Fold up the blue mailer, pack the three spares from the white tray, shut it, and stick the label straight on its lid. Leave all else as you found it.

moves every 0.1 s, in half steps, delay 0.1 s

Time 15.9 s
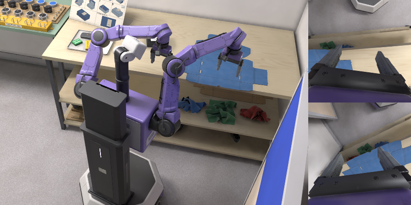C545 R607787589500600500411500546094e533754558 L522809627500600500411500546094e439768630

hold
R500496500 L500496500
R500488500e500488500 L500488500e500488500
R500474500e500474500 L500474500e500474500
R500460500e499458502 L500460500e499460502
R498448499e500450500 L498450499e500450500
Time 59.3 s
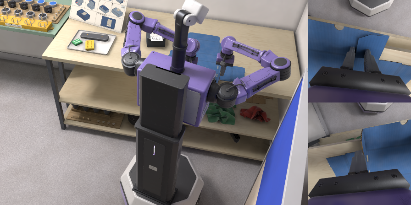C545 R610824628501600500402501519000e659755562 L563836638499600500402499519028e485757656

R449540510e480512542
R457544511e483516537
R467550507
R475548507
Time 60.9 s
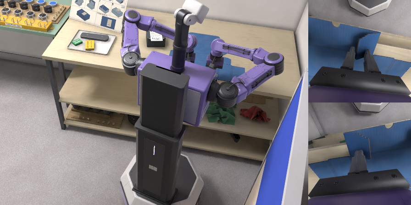C545 R599829631500600500402500519000e655757572 L557829639500600500402500519028e479755655

R577470491 L448436514e431476480
R579482514 L472442533e459480484
R579484543 L496452557e490488493
R580486575 L524474592e519502506
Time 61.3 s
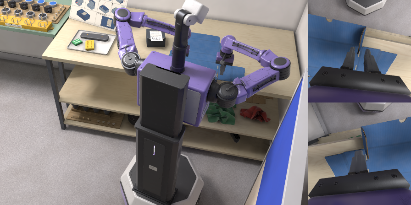C545 R613823631500600500402500519000e660756562 L549818643500600500402500519027e467751652

R583492595 L544498617e544516515
R579508610 L557522627e563526520
R570524618 L564538625502500501472e575536522
R563536622 L570552618e584546520
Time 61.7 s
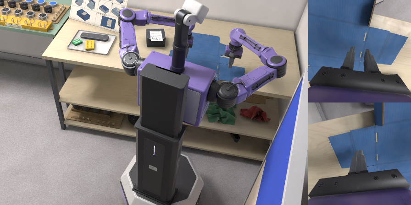C545 R629823650499600499402500519000e655759572 L559818666499600499402499519011e477754654

R559540621 L572562610
R553538611 L567562600
R546532594e430548576 L557554583
R529520560e451536548 L537534552
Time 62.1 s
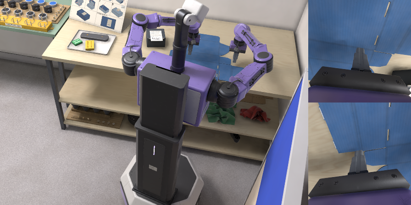C545 R639829670499600499402499519000e644766587 L571829684499600499402499519000e493762656

Re477520523 L518516524
hold
R498498501
hold
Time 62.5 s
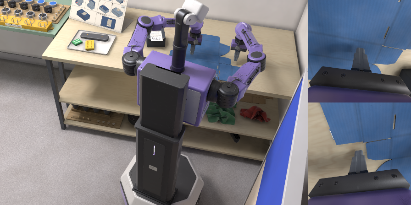C545 R640830674500600500402500519000e641769590 L573831687499600500402499519000e497764656

hold
hold
L498498499
hold
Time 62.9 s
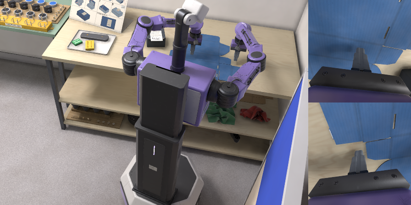C545 R640831674500600500402500519000e641769590 L573831687499600500402499519000e496764656

hold
hold
R502514499 L502512499
R505528495 L505522495
R505536495 L505530495e504520501
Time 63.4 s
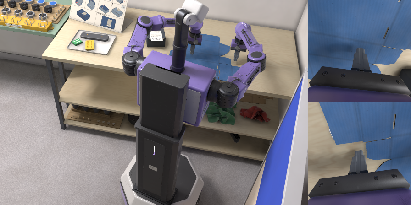C545 R640831674500600500402500519000e641769590 L573831687500600500402500519000e496764656

R501534498 L503528497
R494528500 L501524498
R487522502 L498520499
R479514502 L500520500
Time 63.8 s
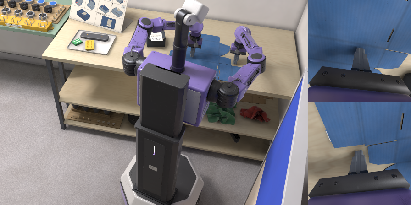C545 R641837673500600500402500519000e641772590 L574836686499600500402499519000e497767656

R476506504 L500518500
R478504504
R491502504
R495492505
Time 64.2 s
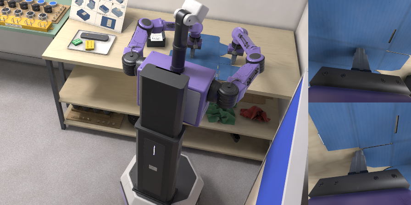C545 R637838674501600500402501519000e640772591 L574838686500600500402500519000e497768656

R495482505
R488464505
R484452506
R475446507
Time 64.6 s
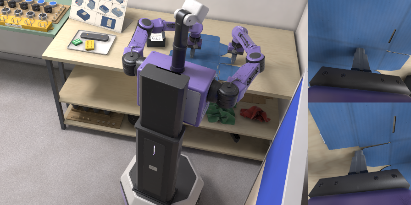C545 R637836674500600500402501519000e640770591 L574838686499600500402499519000e497768656

R468450510
R462456510
R455464510e488490507
R449478512e483492510
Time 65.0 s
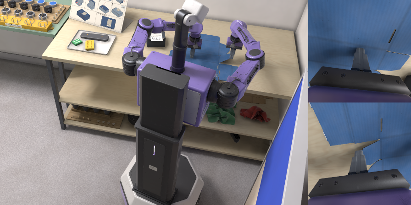C545 R633826675501600500402501520000e638765592 L574838686499600501402499519000e497768656

R442494513e480498513
R438504513e474498518
R436506513e474504518
R435514515e470504516
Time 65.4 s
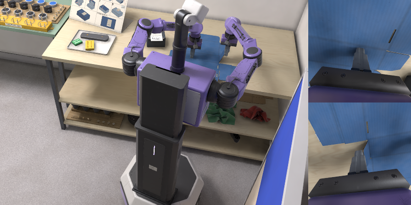C545 R621823677500600500402500519000e633764595 L574838686500600500402500519000e497768656

R438522513e470508518
R442534513
R449542512 L496510501
R460550509 L476490505
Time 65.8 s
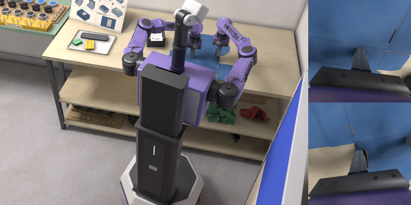C545 R612826679500600500402500519000e629765597 L574838686500600500402500519000e497768656

R471552508 L447470510
R482540503 L410466518e413484506
R489522501 L386480521
R494512500 L371498523
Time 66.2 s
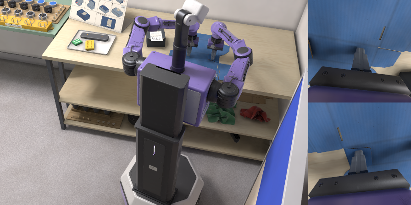C545 R606835680500600500402500519000e625769599 L566834688500600500402500519000e489765657

R498514499 L366504524e385502488
R500512500 L366504524e385506480
R500512500 L374508524e400512478
L420520517
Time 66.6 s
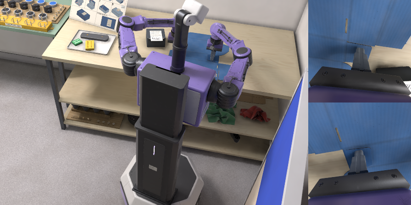C545 R605836680500600500402500519000e625770600 L543834692500600501402500519000e468766656

L471534506
L513530499
L526518497
L521506498
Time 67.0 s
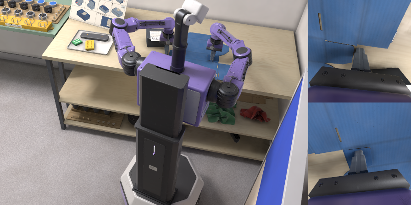C545 R605836680500600500402500519000e625769600 L534838694500600500402500519000e463768654

L513502499
L511494499499500498500
L511482499
L515464498
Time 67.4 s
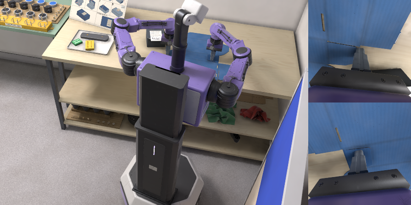C545 R605836680500600500402500519000e625770600 L535838694499600500402499519000e464767655

L521450498
L530446496e514484502
L537448494
L543456494
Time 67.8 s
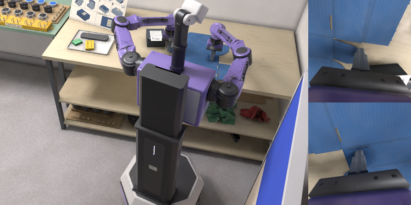C545 R605836680501600500402500519000e625770600 L537831693499600500402499519000e465764654

L548464493
L555480491
L559496490
L565508490
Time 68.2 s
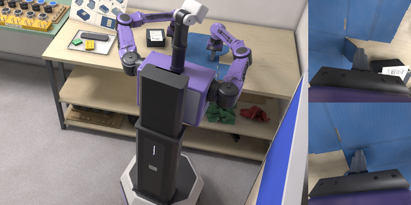C545 R605836680500600500402500519000e625770600 L544823692499600500402499519000e470761655

L565508490e552502507
R498512499 L563514489e554510507
L561520490
L559532492
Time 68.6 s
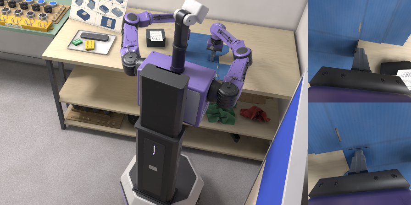C545 R605836680500600500402500519000e625770600 L556824689500600500402500519000e480761656

L552540492
L541550493
L530552496
R498512499 L520540497e520522502
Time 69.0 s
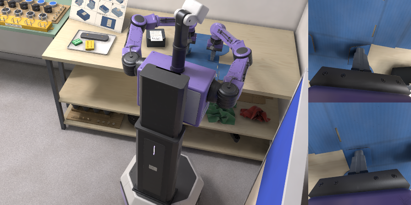C545 R605836680500600500402500519000e625770600 L565830688500600500402500519000e488763657

L511524499e510520503
L504516501e506512502
L501516502e504506501
Le500504500
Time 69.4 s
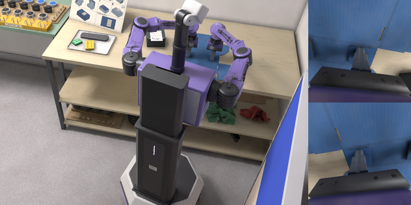C545 R605836680500600500402500519000e625770600 L568836687500600500402500519000e491767657

hold
hold
hold
R507484498 L493486504
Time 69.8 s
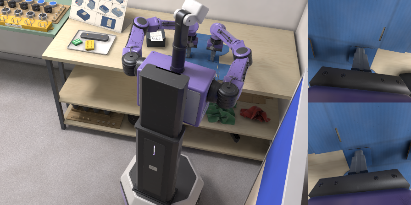C545 R605836680500600501402500519000e625770600 L568836687500600500402500519000e491767657

R518456497e515482492 L482458505
R539436495e525474484 L462438510
R553432488e530474482 L445434509
R569450484e535478479 L430452511
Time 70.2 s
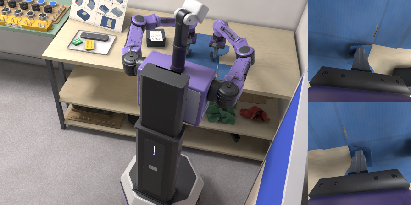C545 R609829680500600500402500519000e627767598 L564829688500600500402500519000e488763657

R571466483500500500500e541486474 L427470514500502500500
R556458472507500498500 L447482512501514502500
R525440457516500496500 L469484506503530503500
R476440437524500496500 L487478501507552506500e490502499
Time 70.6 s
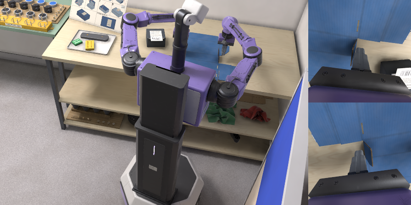C545 R620821676501600503402500519000e635763593 L553823691500600501403500523000e477760656

R433460422528500496500 L492472498509570507540e490504499
R399486417528500496500 L492470500510580509540e490506499
R383506416529500494500e532474455 L489470503510584507540e486504498
R378532425528500496500e512486479 L491472504510584507540e485506500
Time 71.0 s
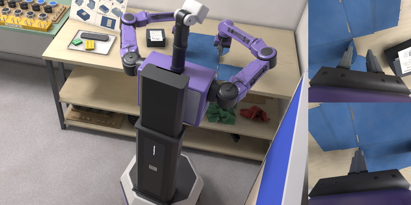C545 R609814663504598520402500519000e648754580 L551818691498600507421494562048e475761656

R379554434528500496540e497494503 L495476505510584507540e486508498
R390562448526498497540e484500520 L504486507510582509517e496514501
R406558456524498496540e478502527 L513498512510582507500e501520504
R439538472515498498540 L521506512510584507500e507528506
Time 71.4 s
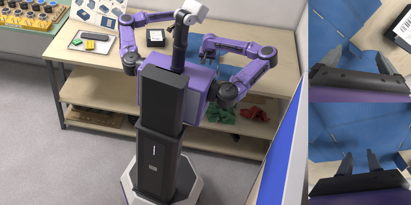C545 R588823652508593537402500519051e648752579 L550814692499599514463486592094e472762656

R473518486508500500532 L525510513509582507500
L521508512509568507500
L518508511507552504500
L509504505506530502500
